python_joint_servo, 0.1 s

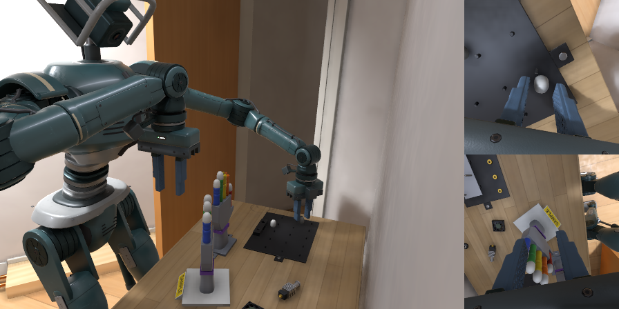R joints 94 50 -76 123 -78 103 -16, 360 -179 301, 0 0 -100, -100 -1 0, 35. L joints 67 44 -85 68 79 -74 -18, 539 327 31, 0 0 -100, 68 74 0, 30. Torso joints 440. Base. Camera 721 -747 596, -36 88 -32, 92 38 3
right.servo_j([1.644, 0.871, -1.319, 2.140, -1.359, 1.805, -0.279])
right.gripper.move(0.035)
left.servo_j([1.172, 0.763, -1.476, 1.181, 1.370, -1.297, -0.312])
left.gripper.move(0.030)
torso.move(0.440)
base.move(0.000, 0.000, 0.000)

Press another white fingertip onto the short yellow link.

left.servo_j([1.156, 0.753, -1.476, 1.159, 1.365, -1.279, -0.321])
